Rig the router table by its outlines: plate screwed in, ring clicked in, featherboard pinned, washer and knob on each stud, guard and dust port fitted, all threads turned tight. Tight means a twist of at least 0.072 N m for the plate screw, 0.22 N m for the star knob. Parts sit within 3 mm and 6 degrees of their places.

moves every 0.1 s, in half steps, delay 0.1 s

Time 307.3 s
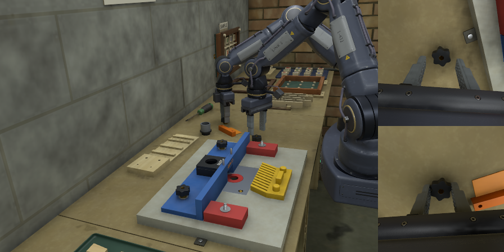C520 R534623584500600500522500402034e603526583 L556616530500600499419500441050e601505492

hold
L500498498500498500500
hold
hold
hold
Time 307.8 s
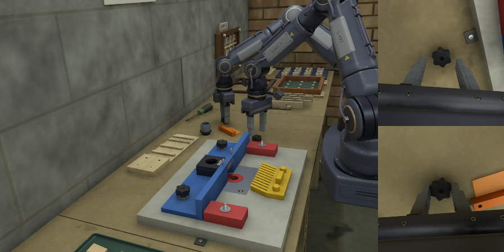C520 R535623584500600500522500402034e603526583 L556616530500600500420500440050e601506492

hold
L500498496
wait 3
L502510496
L502522494
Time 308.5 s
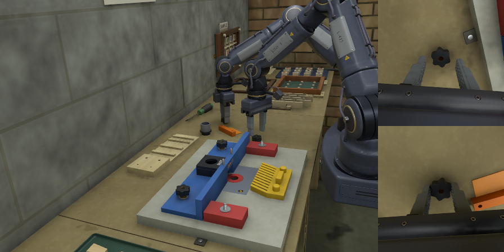C520 R534623584500600500522500402034e603526583 L556616530500600500420500440050e601506492

L502526496
L502524498
L502514498
hold
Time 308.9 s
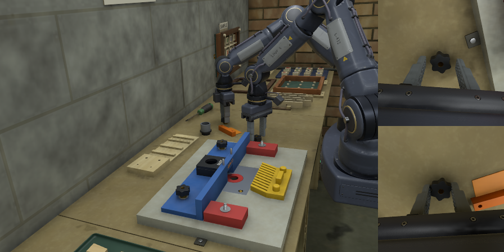C520 R534623584500600500522500402034e603526583 L556622530500600499420500440050e599508494

hold
L500498496502500500460
L500500496502500500460
L502500498500500500460
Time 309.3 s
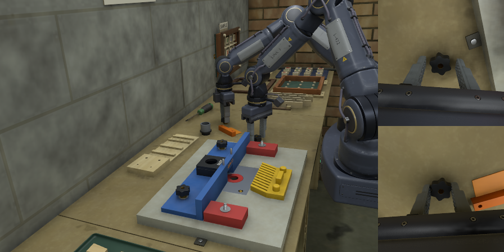C520 R535623584500600500522500402034e603526583 L556622529500600500420500440050e599508494

hold
L500498498500500500460
L500498498500500500490
L500498498500500500490
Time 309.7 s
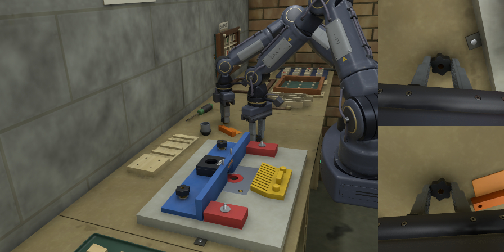C520 R535623584500600500522500402034e603526583 L556622529500600500420500440034e599508494

L502498498500500500490
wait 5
L500482498e508496496
L500462496e514486486
L498434488500492500500e519474468
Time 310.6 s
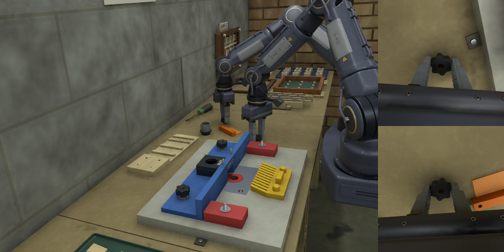C520 R534623584500600500522500402034e603526583 L556621529500600500420500440034e600507494

L492416474500480500500e523466456
L483418446500456500500e523466452
L471432417500430500500e521470452
L466454401500414500500e517478462
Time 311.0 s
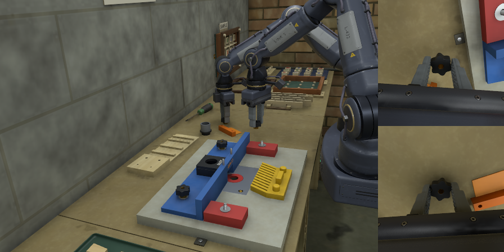C520 R535622584500600500522500402034e603526583 L554605523500600500432500427034e605500485

L464468393500408500500e512486474
L462478389498404500500
L462484389498404500500
L462488385498402500500
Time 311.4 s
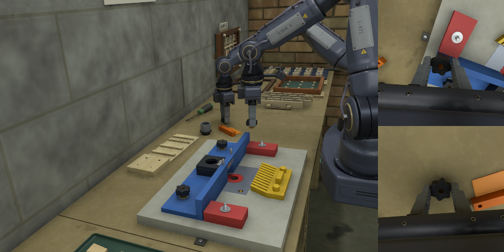C520 R534623583500600500522500402034e603526583 L546597501500600501493501400034e608496477

L462492387500404500500e486506512
L462492387500402502500
L462494385498400500500
L462494387498402500500
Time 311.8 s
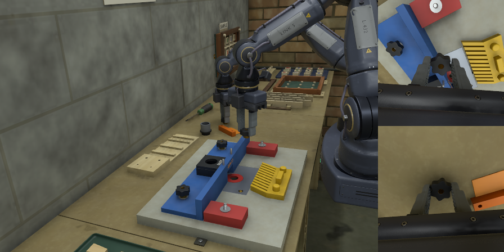C520 R534623583500600500522500402034e603526583 L537595477500600501563501422034e605497478

L460496387498402500500
L462498387498402500500
L462498389500404500500
L462500389500404502500e408532504
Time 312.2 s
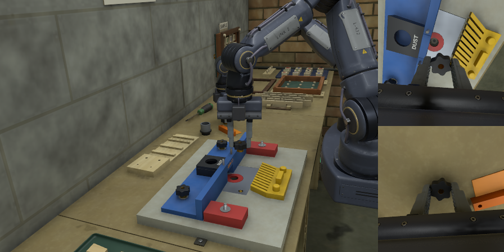C520 R534623583500600500522500402034e603526583 L528594452500600500599500487034e591501482

L462502385498402502500
L462508387498402500500
L464512391500406500500
L470524405500418502500
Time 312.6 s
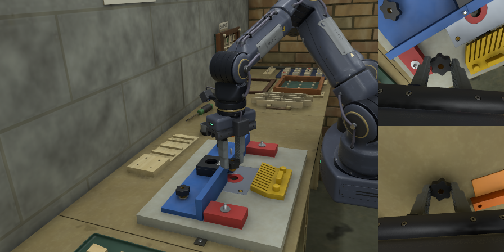C520 R534623583500600500522500402034e603526583 L518595428500600500582500558034e570508480

L475534424498434502500
L487538456498462500500
L496532484500486500500
L502518498e488514502
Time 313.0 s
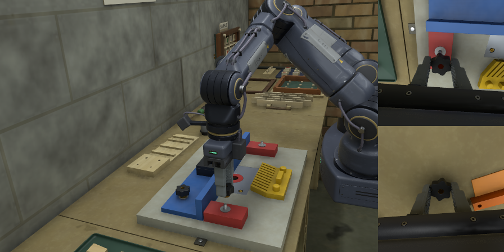C520 R534622583500600500522500402034e603526583 L513602412500600500545500589034e554516473

hold
hold
hold
hold
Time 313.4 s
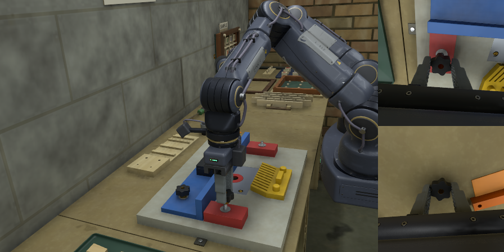C520 R534622583500600500522500402034e603526583 L513604412500600500545500590034e552518473

hold
hold
L502498502
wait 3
L502504498500498500500
L500508498
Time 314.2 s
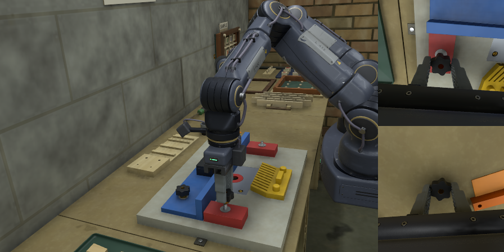C520 R534622583500600500522500402034e603526583 L513604412500600500544500590034e552518474

L500510500
L502510500
L502512500
L502514500
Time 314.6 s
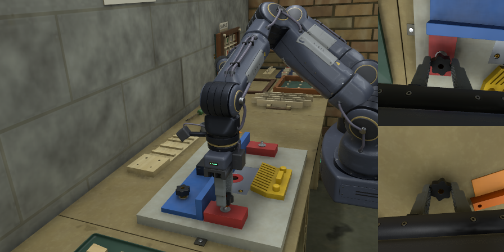C520 R534622583500600500522500402034e603526583 L512607412500600500544500590034e551519473

L502510500
hold
hold
R502482498 L502504500500544500500
R502464496500496500500 L504504500500590500500
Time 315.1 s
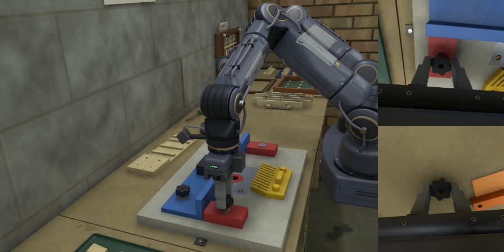C520 R534623583500600500522500402034e603526583 L512608412500600500544500590034e551519473

R506444478500480500500 L504504500500610500500e519466464
R511434454500460500500 L504504500500612500500
R517442424500434500500 L504504500502610500500
R524456400500412500500 L504504500502612500500e517468456
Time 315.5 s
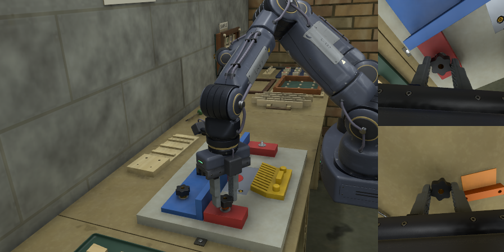C520 R535612579500600500536500407034e607521581 L513608412500600500593500538034e555512466

R526468392500402500500 L504504498500610500500
R526474390500400500500e502492492 L504506498500608500500
R526478388500398500500 L504506498502608500500
R526482390500400500500 L504506498500608500500
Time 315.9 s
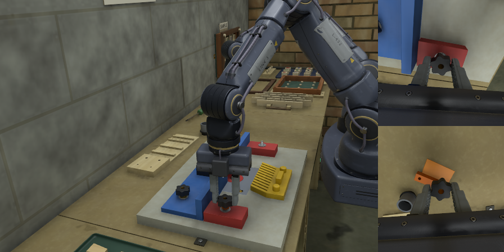C520 R540604556500600500589500454034e609516578 L513608412500600500590500457034e560505456

R526482386500398500500 L504506498500612500500
R526484388500398500500 L504506498500610498500e513488452
R526486386498396498500 L504506498500612500500
R524488390498400498500 L502506498500608500500
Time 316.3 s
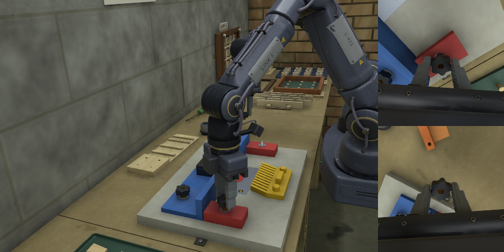C520 R546601531500600501595500531034e606516574 L513608412500600500529500404034e564500445

R526492388500398500500 L502506498500610498500e507496462
R526496392500400502500 L502506498500610500500
R524504404500412500500e453528465 L502504498500610500500
R519516422498428500500 L502504498500608500500
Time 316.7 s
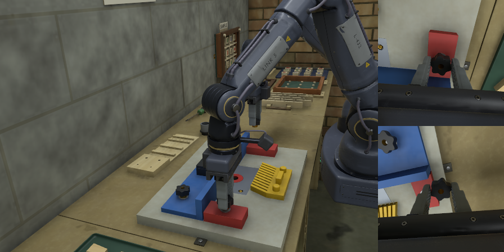C520 R551599507500600501546500589034e596519567 L513608412500600500450500413034e568498435

R513524452498456500500 L502504498500610500500
R506526480500482500500 L500504498500612500500
R502518496 L500504498500612500500e498504480
L500504498500602500500
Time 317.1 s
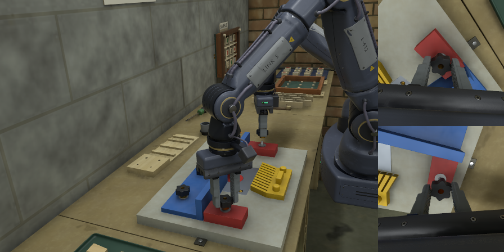C520 R553604495500600500512500599034e589524562 L513608412500600500403500478034e570498428

L502504498500564500500
R502498500 L502504498500524500500
hold
hold
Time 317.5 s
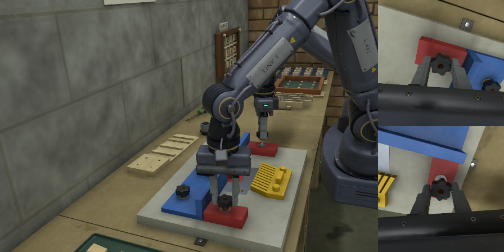C520 R553605495500600500512500599034e589524562 L513608412500600500403500526034e570498425

R500502500
R500506500498500500500
R502510500
R502510502
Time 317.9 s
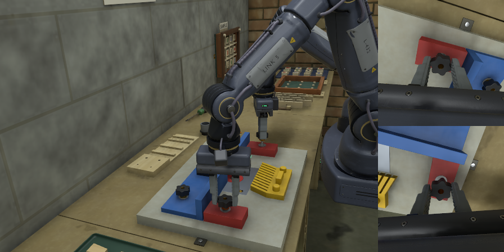C520 R553605495500600500512500599034e588525562 L513608412500600500403500526034e570498425

R502512500
R502516500
hold
R502504500
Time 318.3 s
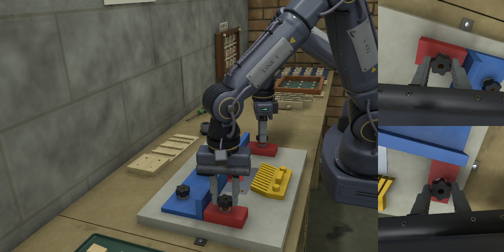C520 R553608495500600499512500599034e588526562 L513608412500600500403500526034e570498425

hold
hold
L502504498500500500510
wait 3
L502502500
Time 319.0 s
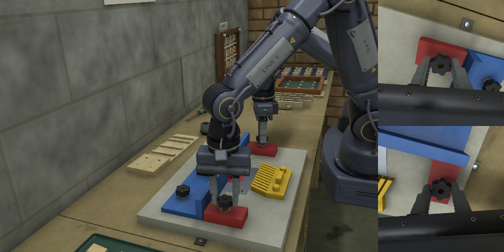C520 R553608495500600500512500599034e587526562 L513609411500600500403500526042e570498425

hold
L502498502500474500500
L504498502500430500500
L504496502500398500500
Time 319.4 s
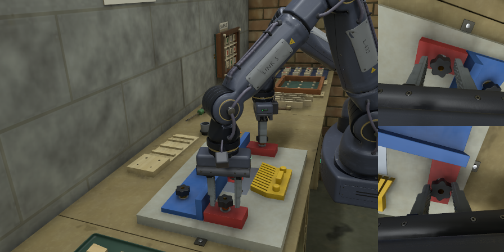C520 R553608495500600500512500599034e588526562 L513609411500600500402500519044e570499426

L502496502498386500500e491500532
L502496502500386500500
L502496502500386500500
L502498500500388500500e485504540
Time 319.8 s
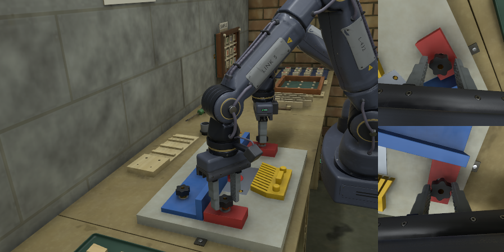C520 R553608495500600500512500599034e588526562 L513609412500600500419500442044e568498431

L502498502500390500500
L502498502500386500500
L502498500500388500500
L502500500500386500500e479514550
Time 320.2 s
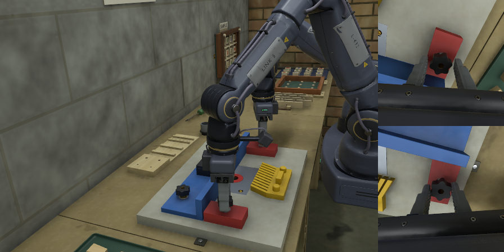C520 R553608495500600500512500599034e588526562 L513609412500600500490500400044e566499440

L502500500500388500500
L502498500500386500500
L502498500500386500500
L502498502500388500500e475526554
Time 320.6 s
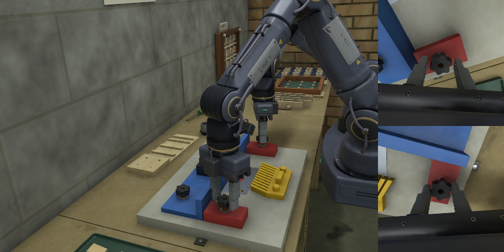C520 R553608495500600500512500599034e588526562 L513609412500600500570500428044e562503450

L502498502500390500500
L502500500500388500500
L504500500500386500500e475536550
L504498500500390500500
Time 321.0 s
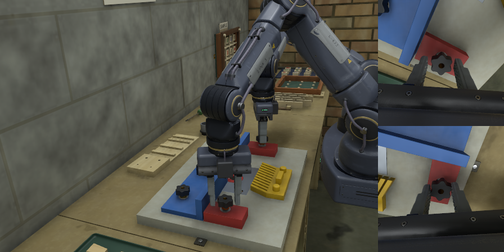C520 R553608495500600500512500599034e588526562 L513609412500600500600500506044e557509461

L502498500500386500500
L502500500500388500500e477544542
L502500500500388500500
L502498500500414500476
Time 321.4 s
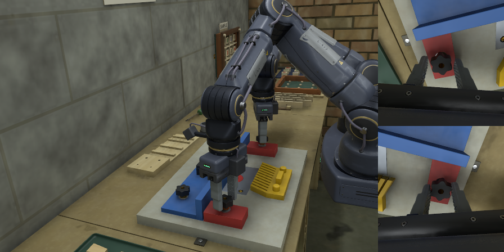C520 R553608495500600500512500599034e588526562 L513609412500600500561500579044e552517471

L502498500500460500500
L502498500500488500500
hold
hold
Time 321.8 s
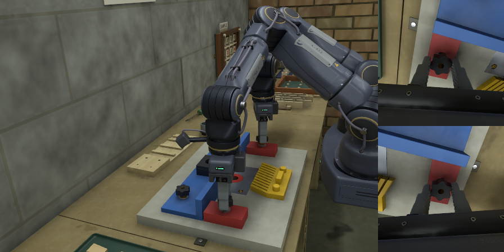C520 R553608495500600500512500599034e588526562 L513609412500600500526500597034e550521474

hold
R502504500500526500500 L502500498498526502500
R502504500500574500500 L502500498498572502500e512476484
R502504500500606500500 L502500498500604500500
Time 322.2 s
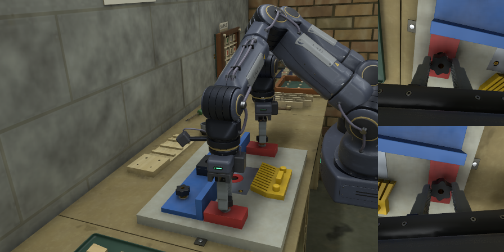C520 R553608495500600500527500596034e588525561 L513609412500600500540500592034e550520474

R502504500500616500500 L502500498500614500500
R502504500500616500500e512476478 L502500498500614502500e523462462
R502504500500616500500 L502500498500612502500
R502504500500616500500 L502500500500614500500
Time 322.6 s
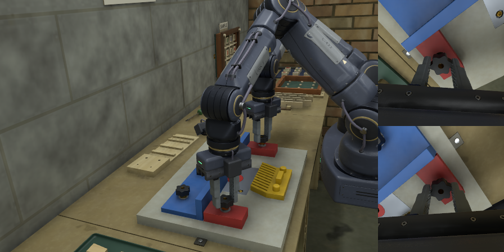C520 R553608495500600500590500543034e591519557 L513609412500600500595500531034e555512466

R502504500500618500500 L502500500500614500500
R502504500500618500500 L502500500500614502500
R502504500500618500500e511480472 L502500498500616500500e519474450
R502504500500618500500 L502500498500614500500
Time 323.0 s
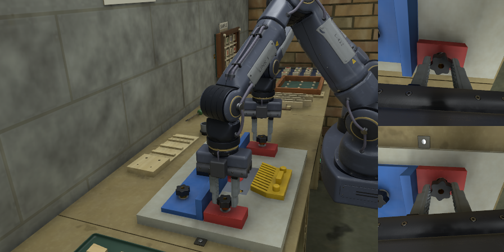C520 R553608495499600500591501459034e595513550 L513609412500600500585500448034e560505455

R502504500500620498500 L502500500502614500500
R502504500500620498500 L502500500502616500500e519486452
R502504500500618500500 L502500500502616500500
R502504500500618500500 L502500500500614500500
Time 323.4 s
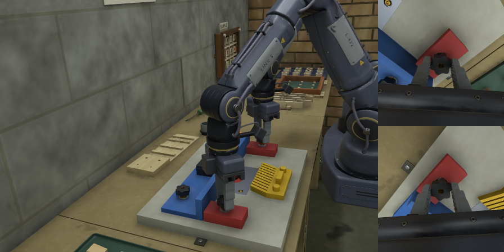C520 R553608495500600501526501404034e598508544 L513609412500600500516500401034e564500444

R502504500500618500500 L502500500502614500500
R502504500500620500500 L502500498502614500500
R502504500500618500500 L502500498500614500500e509498468
R502504500500618500500 L502500498500614500500
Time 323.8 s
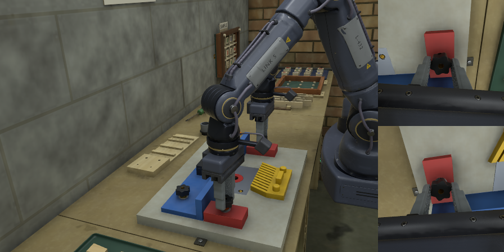C520 R553608496500600501442501418034e602504536 L513609412500600500435500424034e567499434

R502504500500616500500e511492468 L502500500500612500500
R502504500500616500500 L502500498500612500500
R502504500500618500500 L502500498500612500500
R502504500500590500500 L502500498500612500500
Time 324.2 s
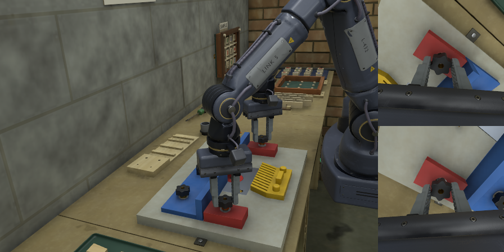C520 R553608496500600500400500492034e605502529 L513609412500600500400500500034e569498428

R502504500500544500500 L502500498500614500500
L502500498500586500500
L502498498500542500500
hold
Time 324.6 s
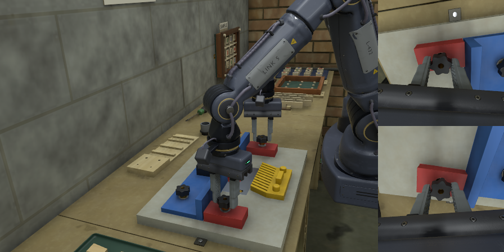C520 R553609496500600500402500521034e607501524 L513609412500600500424500565034e571499423

hold
R502504500500502500510 L502498498500498500510
hold
hold
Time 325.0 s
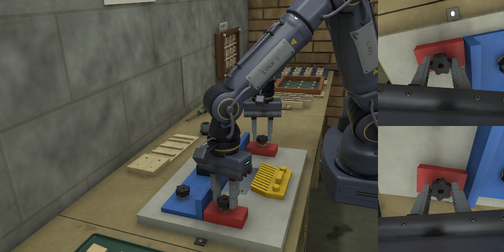C520 R553609496500600500402500522034e607501524 L513609412500600500425500566034e571499422

hold
L502500502
hold
R502498502498492500500 L504498502500492500500
